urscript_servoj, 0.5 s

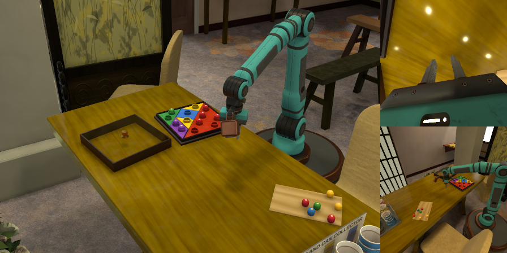R joints -14 2 108 0 70 -23, 644 140 107, 0 -1 -100, -59 81 -1, 35. Base. Camera 1700 1205 1041, -53 -68 -51, -79 61 0
servoj([-0.2376, 0.0328, 1.8780, -0.0063, 1.2283, -0.3935])
rq_move(175)
set_base([0.000, 0.000, 0.0000])

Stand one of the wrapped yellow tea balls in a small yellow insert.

servoj([-0.4489, 0.0560, 1.8506, 0.0005, 1.2315, -0.1843])
set_base([0.000, 0.000, 0.0001])
